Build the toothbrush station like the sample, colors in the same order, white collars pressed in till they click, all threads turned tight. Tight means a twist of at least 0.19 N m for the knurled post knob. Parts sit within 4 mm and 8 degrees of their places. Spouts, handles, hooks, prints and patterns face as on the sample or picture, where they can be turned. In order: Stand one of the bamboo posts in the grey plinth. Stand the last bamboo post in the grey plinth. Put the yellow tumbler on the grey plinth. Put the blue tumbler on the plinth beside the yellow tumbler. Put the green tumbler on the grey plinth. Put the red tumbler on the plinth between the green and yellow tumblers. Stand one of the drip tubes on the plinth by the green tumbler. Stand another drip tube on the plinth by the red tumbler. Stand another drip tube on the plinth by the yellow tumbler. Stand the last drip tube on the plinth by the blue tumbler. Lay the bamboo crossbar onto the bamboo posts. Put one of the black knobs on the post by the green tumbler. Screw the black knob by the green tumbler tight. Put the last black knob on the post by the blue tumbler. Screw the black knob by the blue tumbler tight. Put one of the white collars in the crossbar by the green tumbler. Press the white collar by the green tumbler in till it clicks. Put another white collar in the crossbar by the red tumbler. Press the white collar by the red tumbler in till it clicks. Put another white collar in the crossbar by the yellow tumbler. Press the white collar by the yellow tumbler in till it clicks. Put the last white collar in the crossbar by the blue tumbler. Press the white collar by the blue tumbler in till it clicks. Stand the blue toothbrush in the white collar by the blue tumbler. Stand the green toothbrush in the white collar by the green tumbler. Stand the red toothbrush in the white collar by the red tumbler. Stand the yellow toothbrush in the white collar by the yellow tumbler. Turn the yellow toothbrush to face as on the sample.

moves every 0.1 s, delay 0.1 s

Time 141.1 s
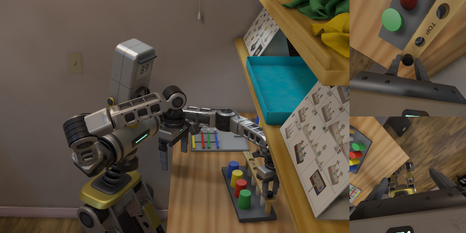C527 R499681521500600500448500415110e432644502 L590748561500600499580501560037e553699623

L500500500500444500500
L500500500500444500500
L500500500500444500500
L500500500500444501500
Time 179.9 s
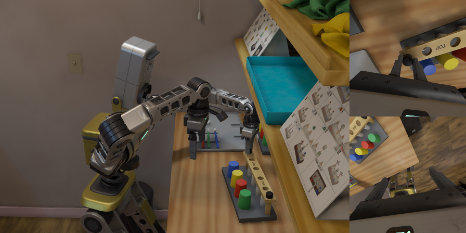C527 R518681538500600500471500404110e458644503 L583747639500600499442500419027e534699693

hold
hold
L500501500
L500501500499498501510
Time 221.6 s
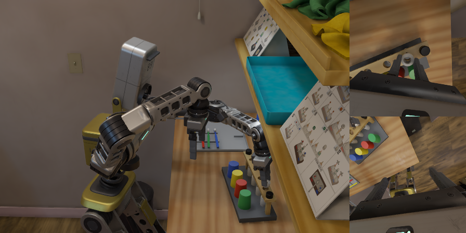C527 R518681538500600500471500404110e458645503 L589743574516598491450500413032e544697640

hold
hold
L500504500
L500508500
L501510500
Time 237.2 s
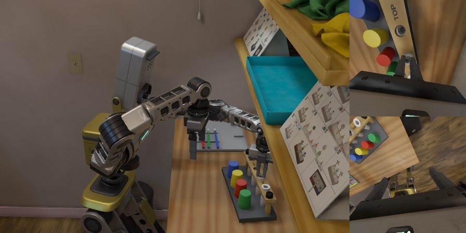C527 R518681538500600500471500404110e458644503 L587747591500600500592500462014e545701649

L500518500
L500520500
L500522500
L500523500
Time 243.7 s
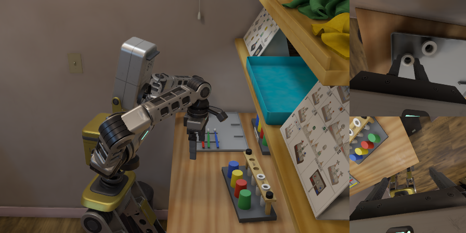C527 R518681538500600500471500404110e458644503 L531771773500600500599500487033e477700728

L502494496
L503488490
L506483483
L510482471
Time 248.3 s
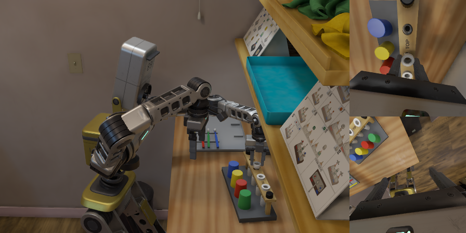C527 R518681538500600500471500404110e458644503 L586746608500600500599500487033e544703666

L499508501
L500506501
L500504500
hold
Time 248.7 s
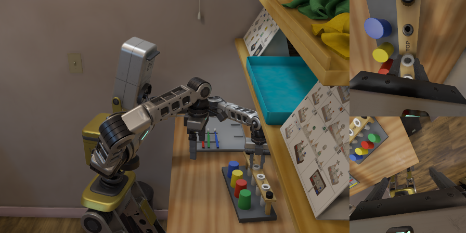C527 R518681538500600500471500404110e458644503 L586749609500600500599500487033e544704666

hold
L500501500500500500515
L499499500
L499495500
L500490500
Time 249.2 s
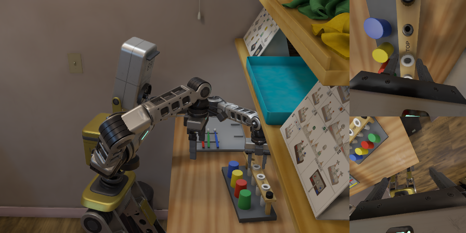C527 R518681538500600500471500404110e458644503 L586749609500600500599500487048e544704667

L500491500
L500496499500500500466
hold
hold
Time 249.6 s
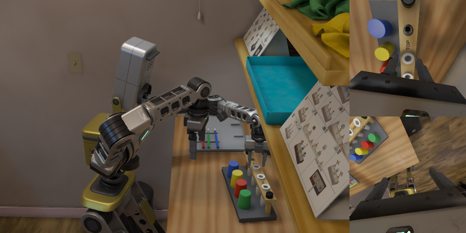C527 R518681538500600500471500404110e458644503 L586746608500600500599500487026e544703666

L500502500
L500504500
L500508500
L500511501
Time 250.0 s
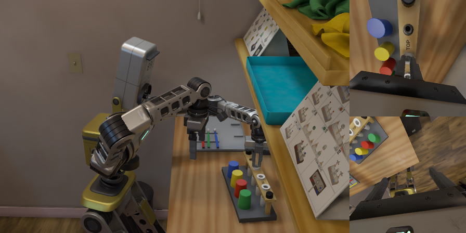C527 R518681538500600500471500404110e458644503 L586747608500600500599500487014e544704666

L500514501
L500518501
L500520501
L500522501
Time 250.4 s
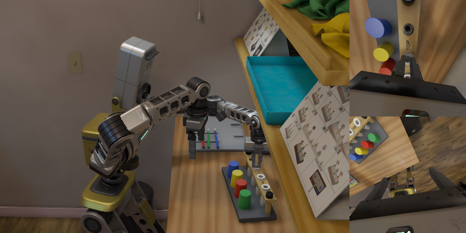C527 R517681538501600500471500404110e458644503 L586747608501600499599499487014e544704667

L500523501
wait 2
L501511501
L500500501
L499494504
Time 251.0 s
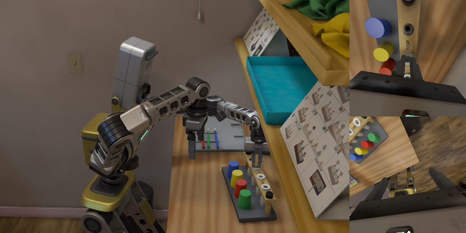C527 R518681538500600500471500404110e458645503 L586747608500600500599500487014e544704666

L496489508
L488487517
L482489528501500500534
L476494540502500500500
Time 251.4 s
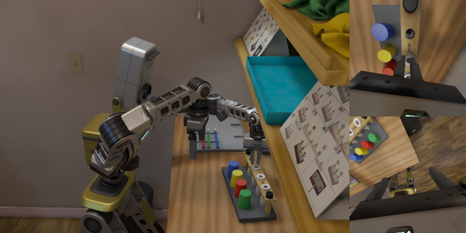C527 R518681538500600500471500404110e458644503 L583743614500600500599500487014e542703674

L472498548502500500500
L472501552502500500500
L475503553
L478505553502500501500
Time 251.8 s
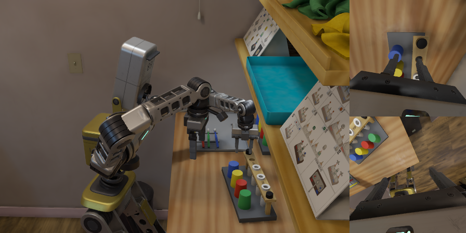C527 R518681538500600500471500404110e458644503 L572742635501600503599499487048e533703695

L479506554
L480506555502500500500
L481507555502500500500
L482508555
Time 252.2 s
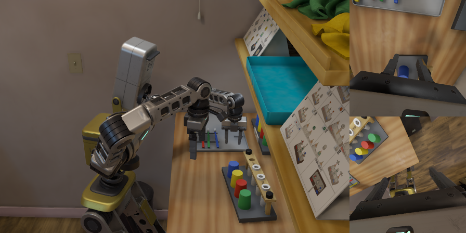C527 R518681538500600500471500404110e458644503 L565745658501600505599499487048e517703712

L483508555502500501500
L484508556
L485507556502500500500
L485506556502500500500
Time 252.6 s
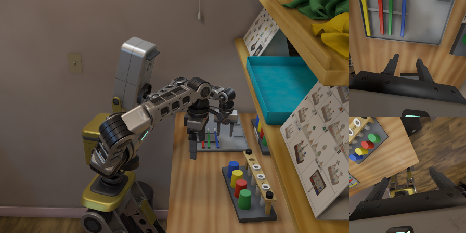C527 R518681538500600500471500404110e458644503 L558748682501600507599500487048e499700723

L486506556502500500500
L487506556502500500500
L487506557502500500500e469495506
L488505557502500500500e472498504
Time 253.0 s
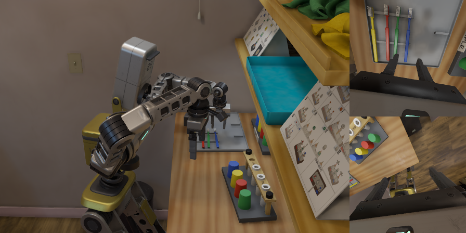C527 R518681538500600500471500404110e458644503 L553751706501600510599500487048e484697727

L489505557502500499500
L489505557502500500500
L488505557502500500500
L489505557502500500500
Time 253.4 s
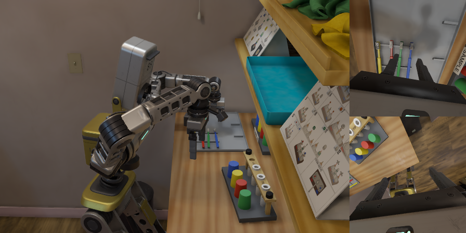C527 R518681538500600500471500404110e458644503 L550753731502599512599500487048e476696728

L489506557502500500500
L489506556502500500500
L489506556502500500500e504504500
L490507556502500499500e511506501
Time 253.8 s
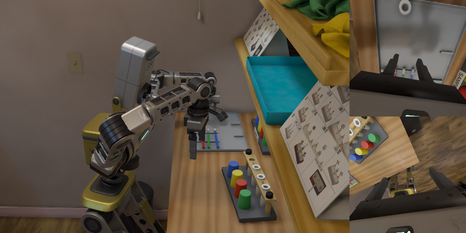C527 R518681538500600500471500404110e458644503 L546755755502599514599500487048e476696728

L491510555502500499500e516506500
L493514549502500500500
L494518539502500500500
L497519524
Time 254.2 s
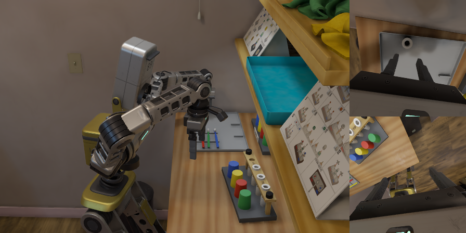C527 R518681538500600500471500404110e458644503 L543760778502599516599500487048e484698727

L499517512
L501510504501500500500
L501504501
hold
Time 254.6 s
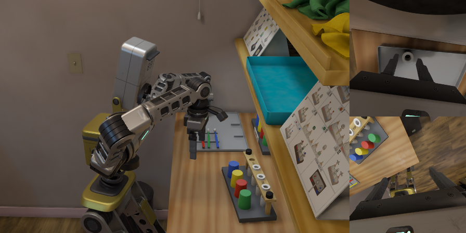C527 R518681538500600500471500404110e458644503 L542766783502598517599500487048e487699727

hold
L501507499
L501513499
L501513500
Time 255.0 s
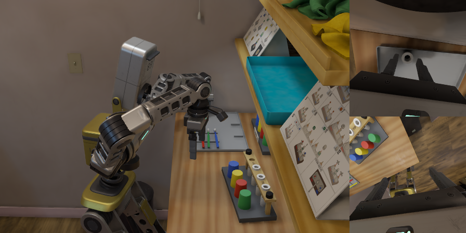C527 R518681538500600500471500404110e458644503 L542768783502598517599500487048e488700727

L500509500500500500480
L500505500
L500503500
hold
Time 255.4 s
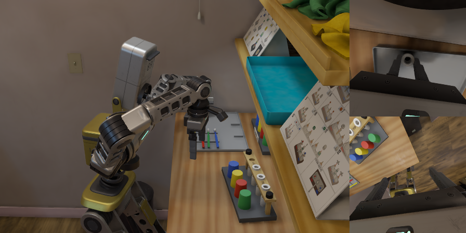C527 R518681538500600500471500404110e458644503 L542771783502598517599500487032e489700726

hold
L500502500500501500494
hold
hold
L500498498
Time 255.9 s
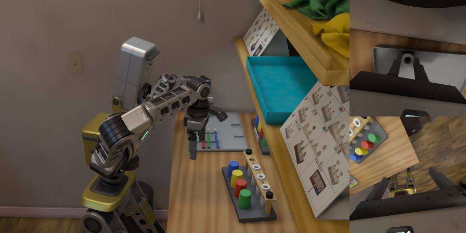C527 R518681538500600500471500404110e458644503 L542771783503598518599500486032e489700726

L501493496
L503486490
L505481482
L508480470
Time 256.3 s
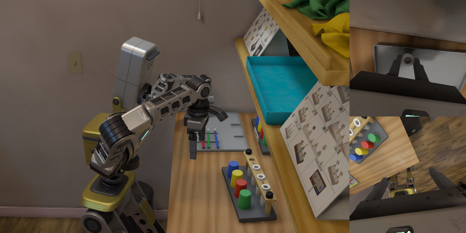C527 R518681538500600500471500404110e458644503 L543767780503598518599500486032e484698727

L510481460e482497503
L513483452
L514485448
L514487445
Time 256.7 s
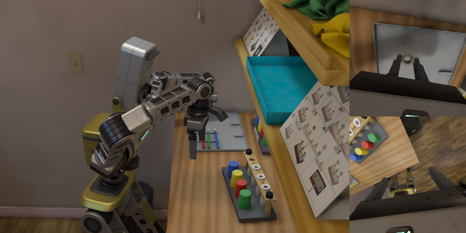C527 R518681538500600500471500404110e458644503 L547759762503598518599500486032e477696728

L515489444
L515491444
L515492444
L515492444
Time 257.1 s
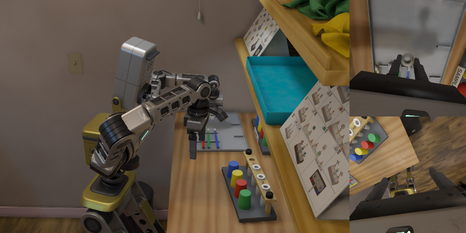C527 R518681538500600500471500404110e458644503 L552754738503598518599500486032e479696728

L514493444
L512494444
L511495443
L510497443
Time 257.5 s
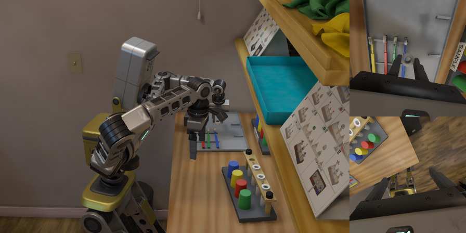C527 R518681538500600500471500404110e458644503 L557751714503598518599500486032e488698726

L509498443
L508499443
L506500442
L505501442e538507484
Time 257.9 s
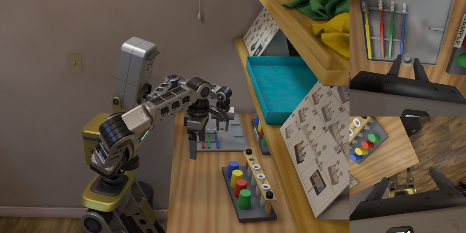C527 R518681538500600500471500404110e458644503 L559751689503598518599500486032e502702722

L505501442e539505481
L506500443
L508500443
L511498443
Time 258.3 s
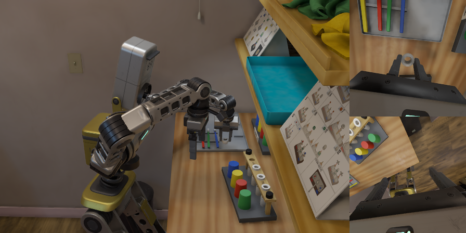C527 R518681538500600500471500404110e458644503 L561751664503598518599500486032e519704711

L514495445
L520490449499500500500e536494461
L525486455e532481461
L532482462e526476461
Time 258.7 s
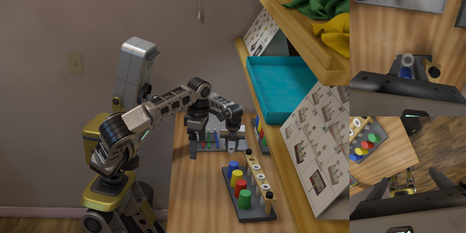C527 R518681538500600500471500404110e458644503 L567748641502598517599500486032e534702693

L536480469e521475462
L536486476e516482466
L531495481e513492469
L520504488
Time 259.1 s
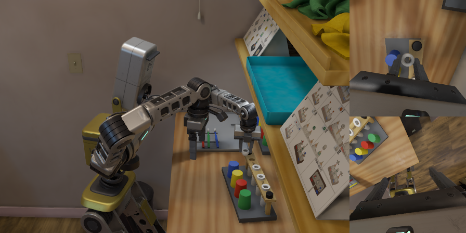C527 R518681538500600500471500404110e458644503 L581741628502598517599501487032e541694677

L510510495
L504509499
hold
hold
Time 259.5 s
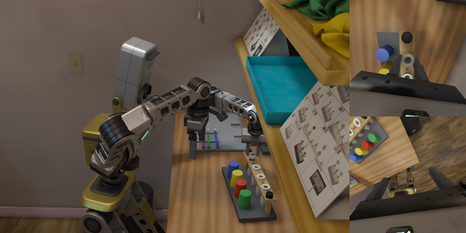C527 R518681538500600500471500404110e458645503 L585744626502598517599500486032e542696675

hold
hold
L499504500
L499507501
L499509501
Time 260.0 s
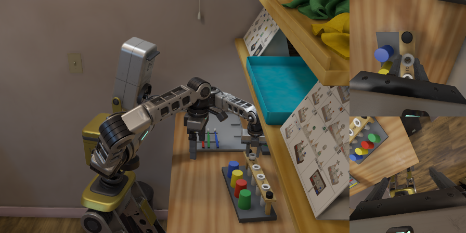C527 R518681538500600500471500404110e458645503 L584746626502598517599500486032e542696675

L499509501
L499508500
L499505500
hold
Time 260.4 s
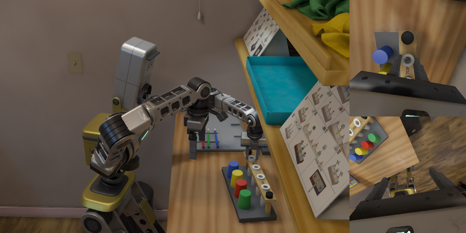C527 R518681538500600500471500404110e458645503 L584748626503598517599500486032e542698676

L500502500
hold
hold
L499501500500500500516
L499500501
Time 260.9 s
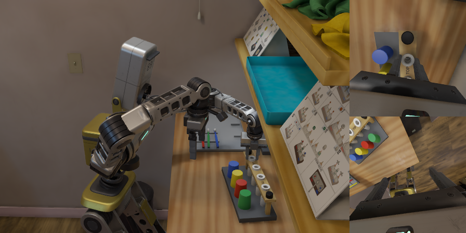C527 R518681538500600500471500404110e458645503 L584748626503598517599500486044e542698676

L500495505
L501490509
L501490507
L501495503500500500466
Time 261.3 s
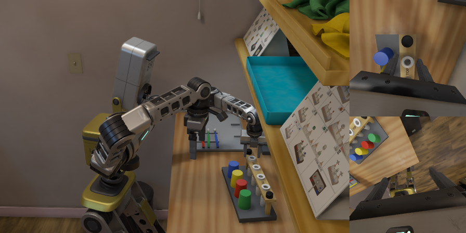C527 R518681538500600500471500404110e458645503 L584746629503599517599500486048e541696678

hold
L500501499
L500502499
L500504500
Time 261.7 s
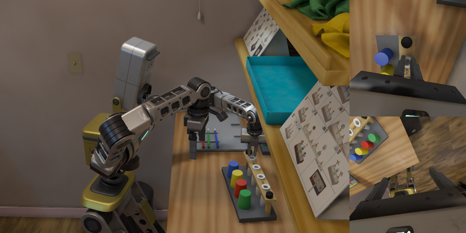C527 R518681538500600500471500404110e458645503 L584746628503598517599500486014e541696678

L500508500
L500511500
L499514500
L499518500
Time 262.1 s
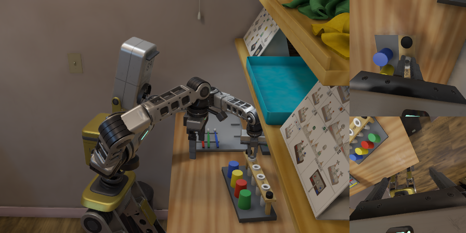C527 R518681538500600500471500404110e458644503 L584747628504599517599499487014e541697678

L500520500
L500522500
hold
L500523500501500502500
